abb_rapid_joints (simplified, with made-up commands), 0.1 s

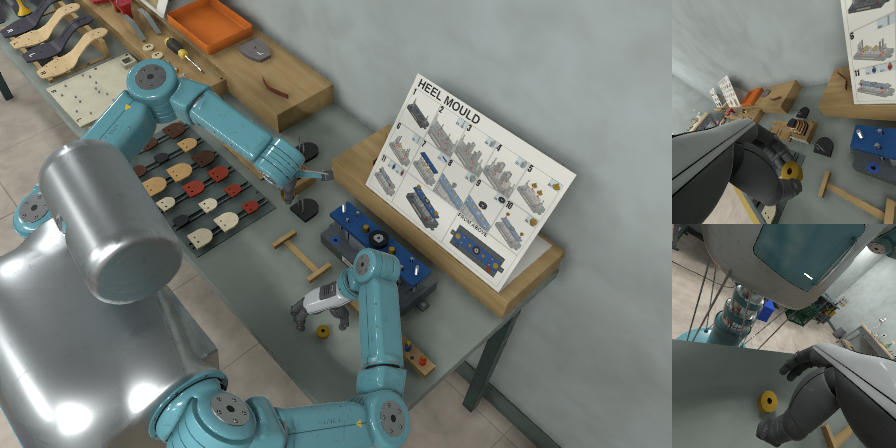R joints 55 19 -54 88 85 -97 -78, 405 -57 50, 0 0 -100, -71 71 0, 71, tips 15 6 124, 24 91 125, 6 92 125. L joints 113 24 -102 106 78 -109 138, 490 156 228, 0 0 -100, -50 -87 0, 21, tips 15 -28 124, 23 -65 125, 7 -64 125. Torso joints 291. Base. Camera 10 -560 1176, 41 48 -78, 75 -66 -1
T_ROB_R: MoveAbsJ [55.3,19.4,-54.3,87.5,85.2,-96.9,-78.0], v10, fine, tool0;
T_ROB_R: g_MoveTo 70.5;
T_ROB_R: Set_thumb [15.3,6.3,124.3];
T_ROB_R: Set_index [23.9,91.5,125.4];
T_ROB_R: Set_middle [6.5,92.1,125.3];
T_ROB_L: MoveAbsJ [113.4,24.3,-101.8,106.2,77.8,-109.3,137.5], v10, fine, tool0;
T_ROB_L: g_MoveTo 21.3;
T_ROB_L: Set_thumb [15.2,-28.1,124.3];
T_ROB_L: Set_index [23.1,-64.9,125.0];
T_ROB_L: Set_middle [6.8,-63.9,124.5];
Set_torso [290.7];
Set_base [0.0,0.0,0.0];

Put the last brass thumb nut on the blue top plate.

T_ROB_R: MoveAbsJ [55.2,19.4,-54.3,87.4,85.2,-96.9,-78.1], v10, fine, tool0;
T_ROB_R: g_MoveTo 61.9;
T_ROB_R: Set_thumb [15.3,11.3,124.3];
T_ROB_R: Set_index [23.9,86.5,125.4];
T_ROB_R: Set_middle [6.5,87.1,125.3];
T_ROB_L: g_MoveTo 6.2;
T_ROB_L: Set_thumb [16.6,-41.7,120.5];
T_ROB_L: Set_index [21.8,-55.9,122.2];
T_ROB_L: Set_middle [6.8,-60.1,123.0];
